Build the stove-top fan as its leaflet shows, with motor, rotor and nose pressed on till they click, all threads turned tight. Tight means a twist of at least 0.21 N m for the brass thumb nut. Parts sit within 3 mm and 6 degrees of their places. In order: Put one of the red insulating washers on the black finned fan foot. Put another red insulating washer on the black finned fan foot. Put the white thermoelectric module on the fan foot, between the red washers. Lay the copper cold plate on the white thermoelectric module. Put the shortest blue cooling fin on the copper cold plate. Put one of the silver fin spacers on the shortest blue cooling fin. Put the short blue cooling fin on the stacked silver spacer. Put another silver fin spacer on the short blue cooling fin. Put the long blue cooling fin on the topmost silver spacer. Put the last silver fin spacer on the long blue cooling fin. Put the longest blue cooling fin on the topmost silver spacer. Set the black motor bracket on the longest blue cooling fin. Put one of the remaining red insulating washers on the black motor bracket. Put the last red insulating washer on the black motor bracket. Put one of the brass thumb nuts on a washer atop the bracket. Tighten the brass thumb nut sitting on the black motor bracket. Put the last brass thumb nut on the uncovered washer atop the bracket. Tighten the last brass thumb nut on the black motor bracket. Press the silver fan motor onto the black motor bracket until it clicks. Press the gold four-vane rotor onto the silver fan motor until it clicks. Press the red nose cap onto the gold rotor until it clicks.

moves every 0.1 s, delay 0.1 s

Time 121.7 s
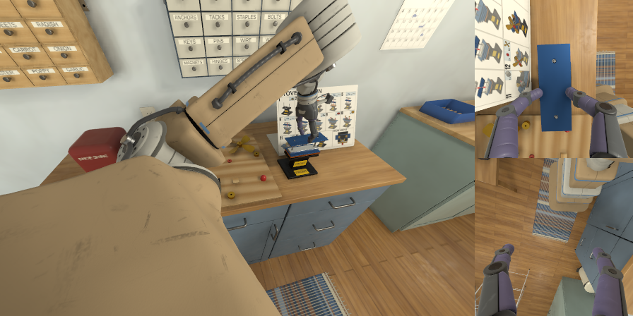C542 R581569217500600500457500590126t500426646i500574647e587498163 L565589377527596506523499403037t500528645i500474646e527509323 E565542

L498502498501501500500
L499503498
L499502499500499500500
L499501499
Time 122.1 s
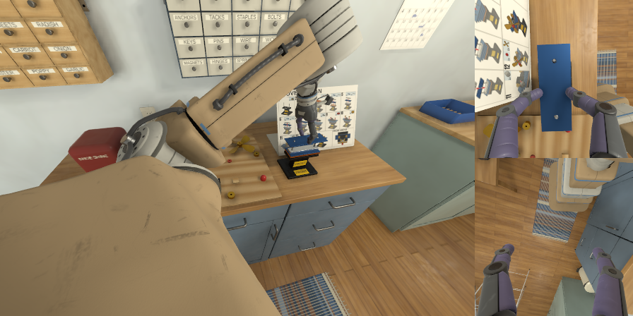C542 R581569217500600500457500590126t500426646i500574647e587498163 L565590377527596506522500402037t500528645i500474646e528510323 E565542

hold
hold
L500508498499500501500
L500515498499500502500
L499519499
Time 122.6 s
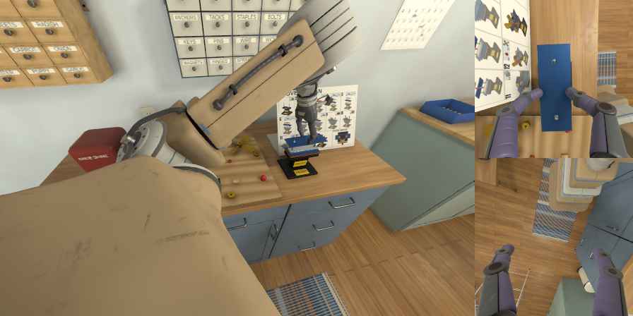C542 R582569217500600500457500590126t500426646i500574647e587498163 L565591377526596506522500403037t500528645i500474646e528511323 E565542

L499518499
L499515498
L499510498
hold
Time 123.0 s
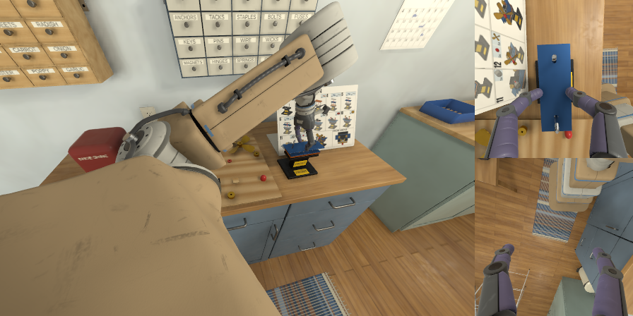C542 R581569217500600500457500590126t500426646i500574647e587498163 L565599377525597505523500403037t500528645i500474646e530515324 E565542

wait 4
Lt500488496i500518493
L499499499t500495498i500508497
L499498499t500504500i500496500
L499496499t500507501i500492501
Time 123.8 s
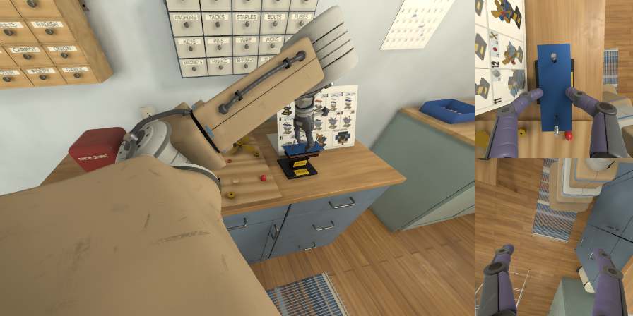C542 R581569217500600500457500590126t500426646i500574647e587498163 L565600377525597506523500403037t500528645i500474646e530516324 E565542

L498491498500498500500t500508501i500490501
L495486498499494501500t500505501i500493501
L485482496497485502500t500501500i500497500
L473482495495476502500e492478491
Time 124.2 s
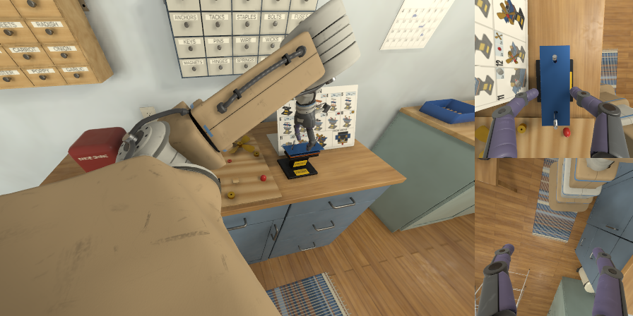C542 R581569217500600500457500590126t500426646i500574647e587498163 L564596377524597506526499404053t500535646i500466647e529513323 E565542

L460489493494469502500e491477490
L450496491493465502500
L444502491492463502500
L443507491492463503500
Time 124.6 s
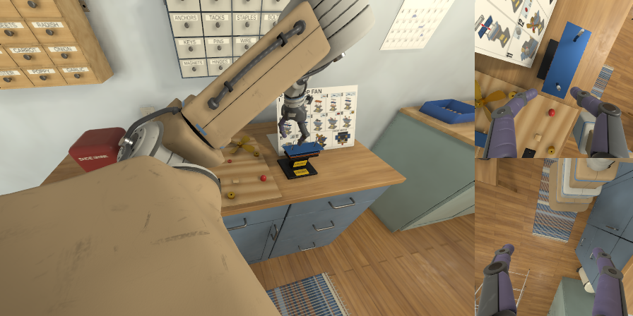C542 R581569217500600500457500590126t500426646i500574647e587498163 L552591375520598507559494420054t500535646i500465647e526504318 E565542

L442509491492464503500
L441510491493463503500
L441510491493463503500e488492509
L440510492494463504500e487493513
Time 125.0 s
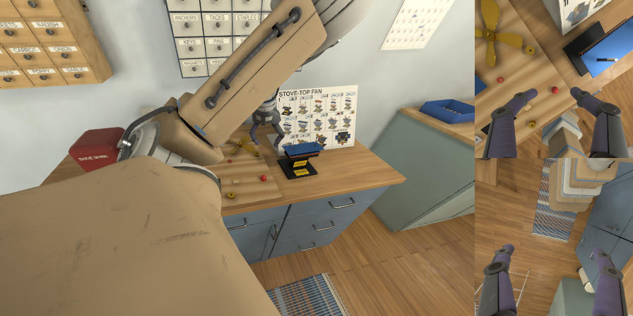C542 R582569217500600500457500590126t500426646i500574647e587498163 L524594371513599505595489471054t500535646i500465647e523501319 E565542

L440510492495464505500e488496514
L439510492495463506500i500501500
L437510492496462506500
L437510493497463507500
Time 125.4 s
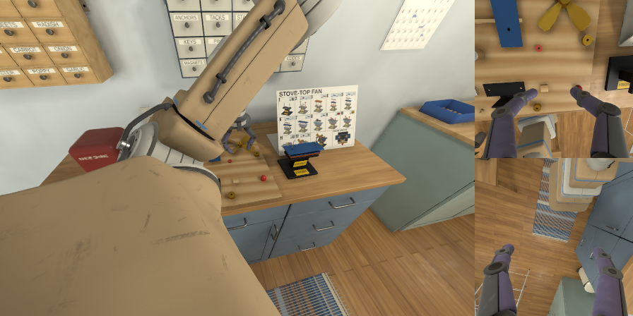C542 R582569217500600500457500590126t500426646i500574647e587498163 L498598367506600502596494527053t500535646i500465647e517499326 E565542

L436511492498463507500
L436511493499463508500
L436511493500464509500e479507525
L436512493501464510500e477509525
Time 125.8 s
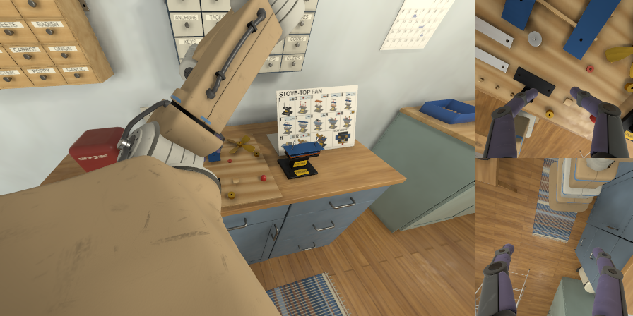C542 R582569217500600500457500590126t500426646i500574647e587498163 L474601365498600500572502569053t500535646i500466647e509501337 E565542

L435512494503464511500
L438513495504465511500
L445516495505467510500
L454519496505470509500
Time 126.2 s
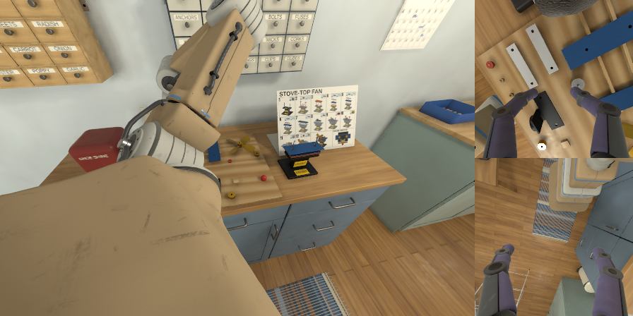C542 R582569217500600500457500590126t500426646i500574647e587498163 L443607362483598496518507598053t500535646i500466647e497507350 E565542

L468517497505477507500
L483514498504485505500
L493508498502493503500
hold
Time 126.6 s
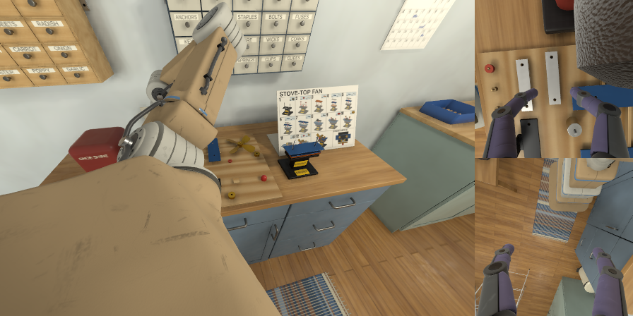C542 R582569217500600500457500590126t500426646i500574647e588498163 L429614360475597495482501598053t500535646i500466647e490514356 E565542

L500501499
hold
hold
hold
hold
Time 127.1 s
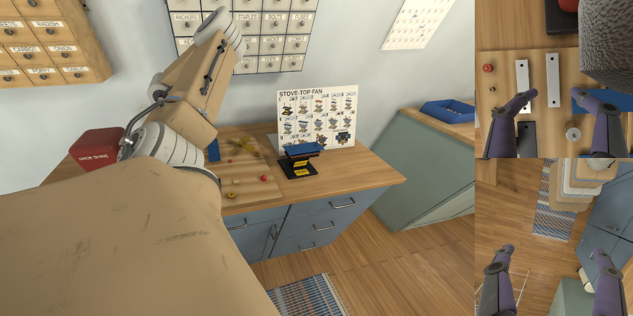C542 R582569217500600500457500590126t500426646i500574647e588498163 L428615360474596495481500598053t500535646i500466647e490515357 E565542

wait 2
L500501499
hold
L500500499
hold
L499501498t500494500i500506500
L498505498t500498500i500503500
L496509497500499499500t500493499i500511498
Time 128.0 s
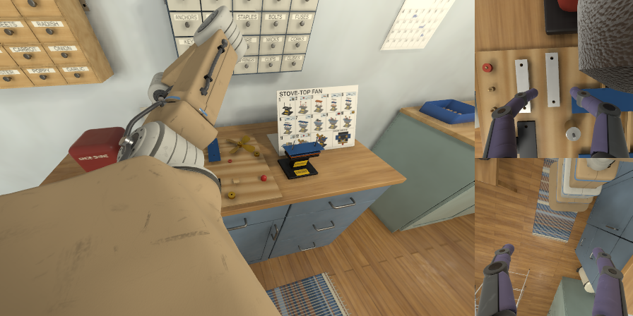C542 R582569217500600500457500590126t500426646i500574647e587498163 L428615361474596495481500598051t500534646i500467647e490515357 E565542

L494511497t500495500i500505500
L494512497t500495500i500505500
L496511497t500496501i500504501
L498510498t500498500i500503500
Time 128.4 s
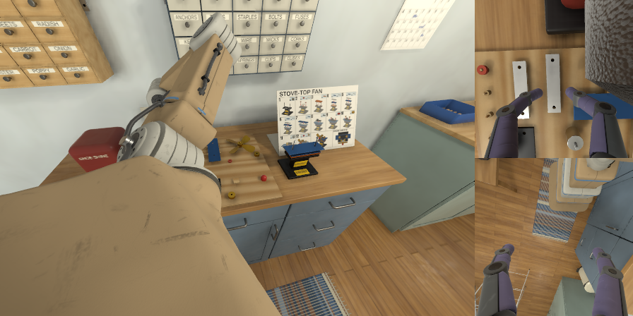C542 R582569217500600500457500590126t500426646i500574647e588498163 L427619360475597494480500598036t500527646i500474646e487517359 E565542

L499510498t500491497i500513496
L498510498t500495499i500506499
L498508499t500491498i500512497
L499506499t500503502i500494502
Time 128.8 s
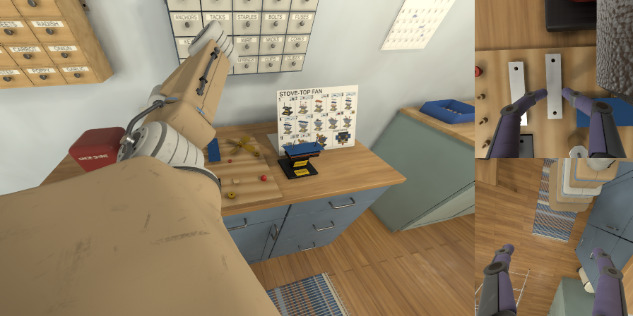C542 R582569217500600500457500590126t500426646i500574647e588498163 L426623359475597495480500598020t500520644i500483645e485520360 E565542

L499505498
L499504498
L499503499t500502500
hold
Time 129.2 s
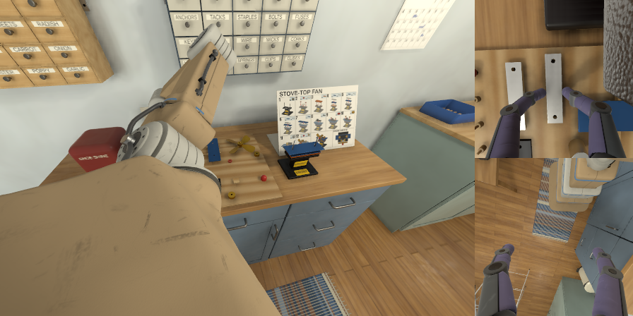C542 R582569217500600500457500590126t500426646i500574647e588498163 L426625359475597495480500598027t500522646i500479646e484522361 E565542

hold
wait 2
Lt500495500i500505500
hold
Lt500495500
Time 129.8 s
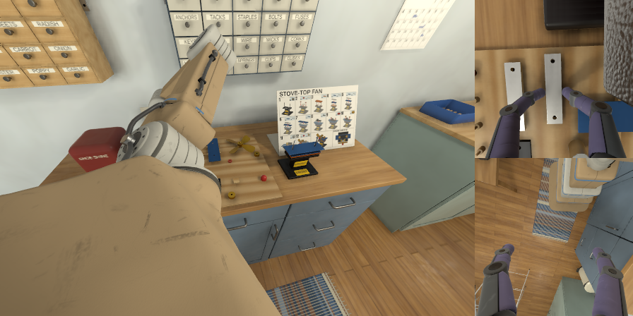C542 R582569217500600500457500590126t500426646i500574647e588498163 L426626359475597495480500598024t500520646i500480647e484522361 E565542

Lt500495500i500505500
Lt500497499i500505499
Lt500496498i500508497
Lt500494498i500510497
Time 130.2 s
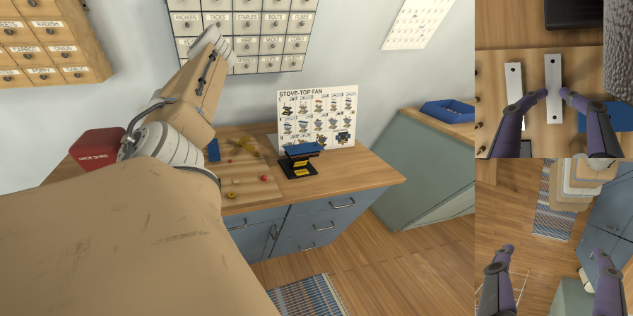C542 R582569217500600500457500590126t500426646i500574647e588498163 L426625359475597495480500598016t500516646i500483647e484522361 E565542

Lt500494498i500510497
L500499499t500495499i500510497e500494498
L500494499t500494498i500511496
L500488499499502500500t500493497i500512495
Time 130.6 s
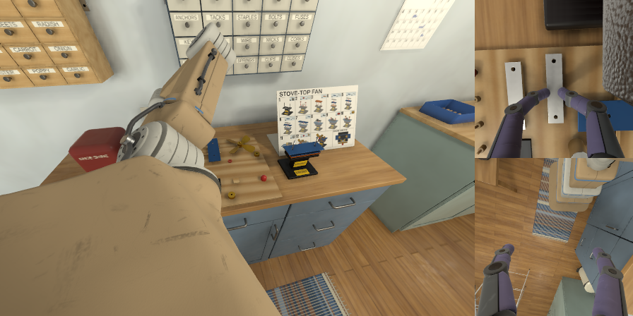C542 R582569217500600500457500590126t500426646i500574647e588498163 L426625359475597495480500598011t500515645i500487646e484521361 E565542

L502484499497506499500i500511496
L511479501494513498500t500493497i500509496
L524474505491523496500t500492497i500512495
L537473509490531493500t500490496i500514494
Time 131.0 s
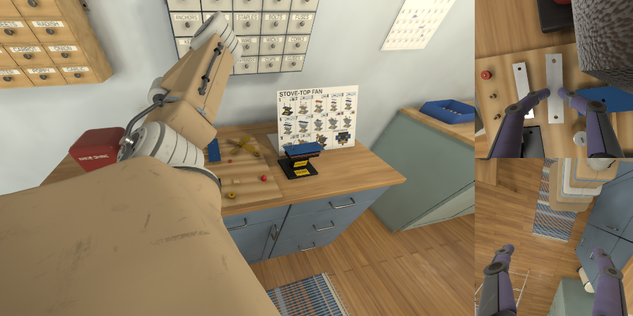C542 R582569217500600500457500590126t500426646i500574647e588498163 L430617360476597492495507600011t500515645i500487646e488517358 E565542

L549475512492535491500t500489495i500517492
L557478514494537490500t500487494i500519491
L561480513496538489500t500486494i500520490
L562482512498538489500i500521490e523480471
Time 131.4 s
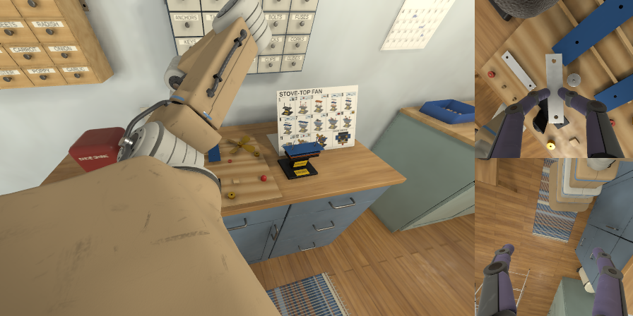C542 R582569217500600500457500590126t500426646i500574647e587498163 L451606366484598492547515587011t500514645i500487646e501509349 E565542

L563482511499538490500e520481470
L563482510500538490500
L563483509501538491500
L564483508502538491500
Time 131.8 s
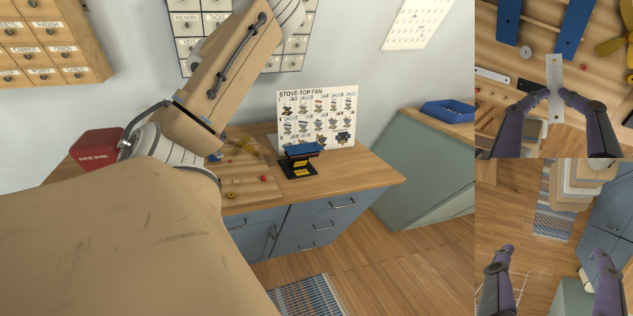C542 R582569217500600500457500590126t500426646i500574647e587498163 L479598372495600497588506547011t500515645i500487646e511502337 E565542

L565483506503538491500
L565484505504538492500
L563485504505537493500e508495481
L564485503507538493500e507496483
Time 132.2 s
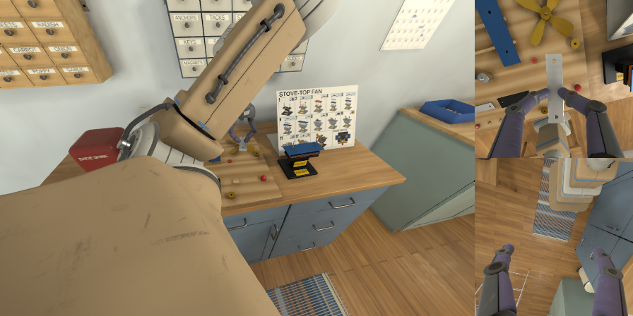C542 R582569217500600500457500590126t500426646i500574647e587498163 L507591375505600501599495491011t500515645i500487646e518499326 E565542

L565485502508538493500e508498485
L566486501509538494500
L565487500509537494500
L563488500509537495500
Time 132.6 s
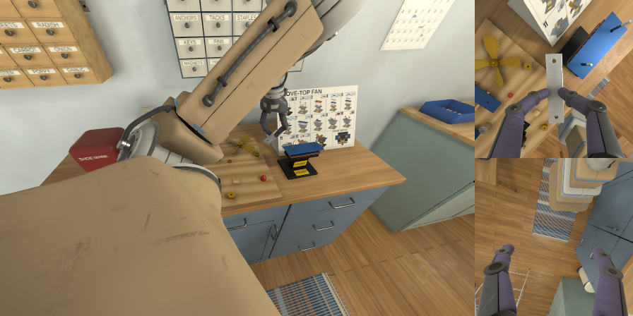C542 R582569217500600500457500590126t500426646i500574647e587498163 L536585376515599507578492437011t500515645i500487646e522499319 E565542

L562489499510537496500
L554493499508534496500
L538499500505527497500
L522505501503518498500
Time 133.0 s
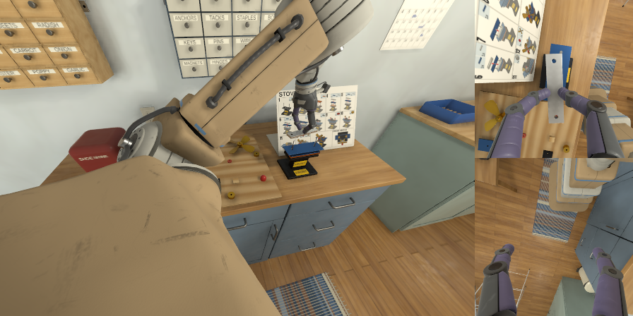C542 R582569217500600500457500590126t500426646i500574647e587498163 L561581376523597508535499406011t500515645i500487646e525503319 E565542

L509508501501509499500
L502507499500503499500
hold
hold
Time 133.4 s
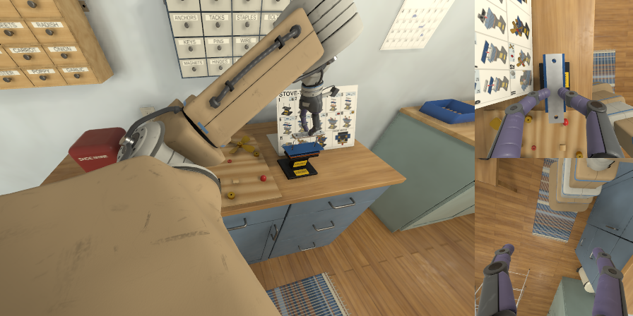C542 R581569217500600500457500590126t500426646i500574647e587498163 L566583376525597506523501403011t500515645i500487646e526507322 E565542

hold
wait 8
L498502499
L498504499
L498505499499501500500
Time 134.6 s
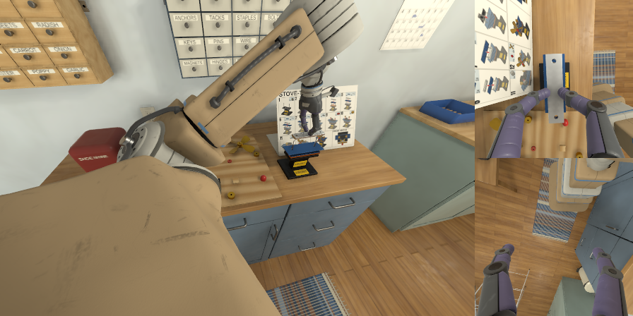C542 R582569217500600500457500590126t500426646i500574647e587498163 L565583377525597507523500403011t500515645i500487646e526507322 E565542

L498506499
L498506500
L498506500
L499505499
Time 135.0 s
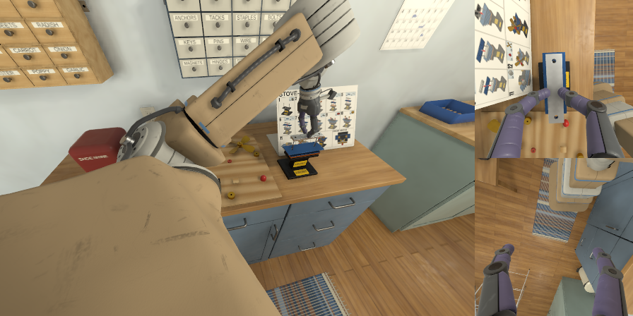C542 R582569217500600500457500590126t500426646i500574647e587498163 L565586377525597505522500403011t500515645i500487646e527508323 E565542

L499505498
L499503499
L498502499499500500500
hold
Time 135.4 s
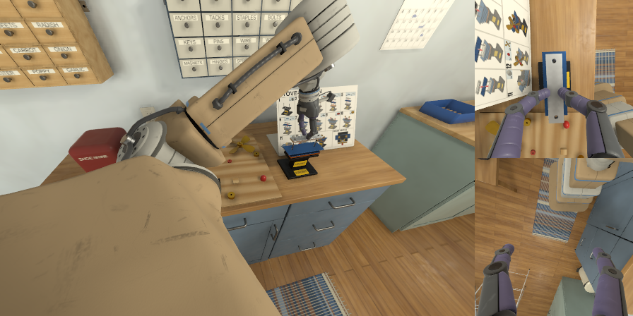C542 R582569217500600500457500590126t500426646i500574647e587498163 L565587377525597505522499403011t500515645i500487646e527509324 E565542

L498502498
hold
L499502497501501500500
L500502498
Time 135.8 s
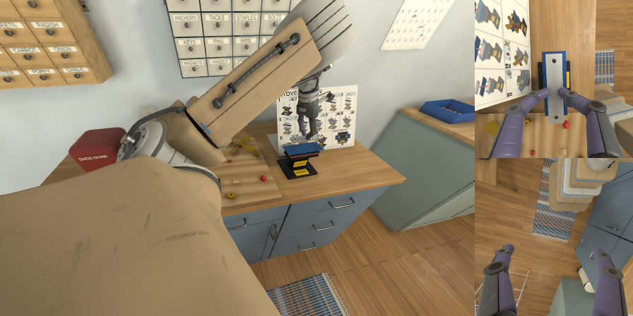C542 R581569217500600500457500590126t500426646i500574647e587498163 L565588377525597504522499403011t500515645i500487646e527510324 E565542

L500502499500500500500
L499501500499499500500
L498501500
L498502499501500500500
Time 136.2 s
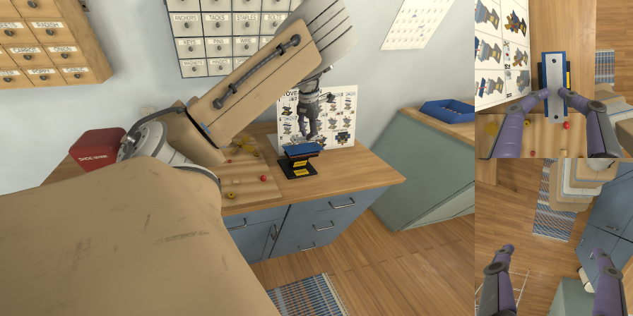C542 R581569217500600500457500590126t500426646i500574647e587498163 L565588377525597505522499402011t500515645i500487646e527510324 E565542

L498502498501501500500
L498502498
L499503498
hold
